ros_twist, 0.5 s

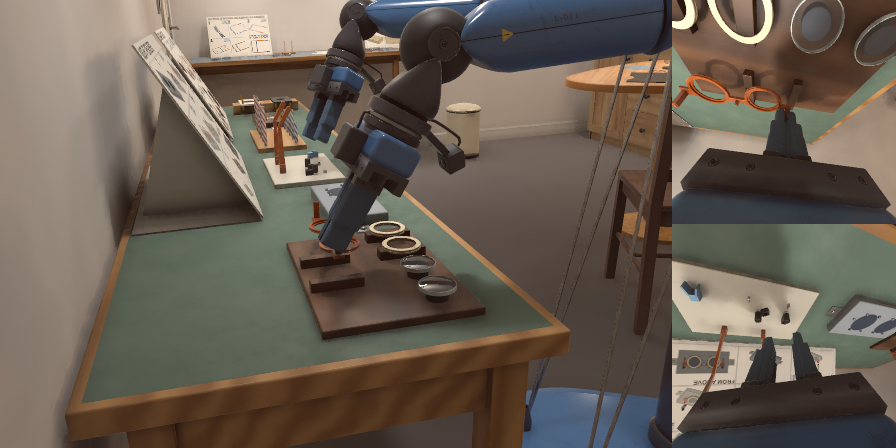R 521 -327 83, 45 21 -87, -42 91 0, 26. L 596 146 67, 51 1 -86, 0 100 1, 3. Base. Camera 723 731 302, -20 -92 -35, -97 23 -4

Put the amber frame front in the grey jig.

right_twist: {linear: {x: 0.000, y: 0.000, z: 0.000}, angular: {x: 0.00, y: 0.00, z: 0.00}}
right_gripper: {position: 0.026}
left_twist: {linear: {x: -0.070, y: -0.216, z: 0.002}, angular: {x: -0.01, y: 0.01, z: -0.01}}
left_gripper: {position: 0.000}
cmd_vel: {linear: {x: 0.000, y: 0.000}, angular: {z: 0.000}}
